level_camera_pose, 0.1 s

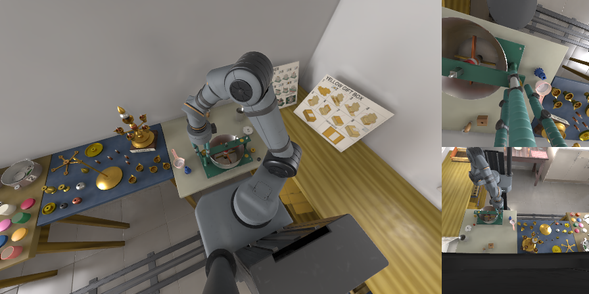R -88 659 385, 1 100 0, -17 0 -99, 41. Base. Head -22 58. Camera 822, 0 85 53, 100 0 0
R478665346501600500483500401041 B500500500 E500500

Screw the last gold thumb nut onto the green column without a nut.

R478664346501600500483500401041 E501499
